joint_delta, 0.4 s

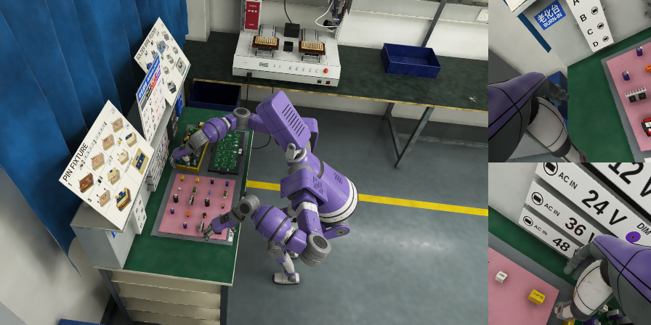R joints 123 22 -82 78 56 -78 59, 676 -55 102, -1 0 -100, 100 -4 -1, 46, tips 15 17 124, 24 77 125, 6 77 125, -10 41 65. L joints 77 104 -22 128 -95 75 -131, 420 380 197, 0 0 -100, -97 -26 0, 96, tips 15 12 123, 21 -106 124, 4 -106 125, -13 -107 122. Torso joints 297. Base. Camera 339 1155 1480, 1 -68 -73, -100 -7 6

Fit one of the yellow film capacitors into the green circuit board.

R492499497503490505508501t500501500i500499500m501499500r500500500 B500500500
